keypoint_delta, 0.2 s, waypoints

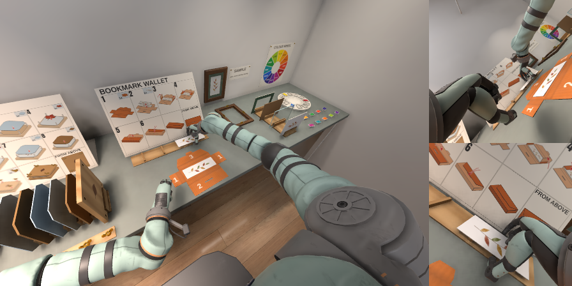R -86 568 569, -24 97 -10, -53 -4 85, 35, tips 13 7 93, 13 72 95, 5 37 62. L -131 511 277, -9 70 71, 8 72 -69, 3, tips 16 -13 104, 16 -27 66, 5 -30 61. Base. Camera 579, 4 72 70, 100 -6 0

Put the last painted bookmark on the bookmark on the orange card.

R499499500503501495498500503t500500500i500500500m500500499 L500500500500497503500503497t500500500i500500500m500501500 B500500500
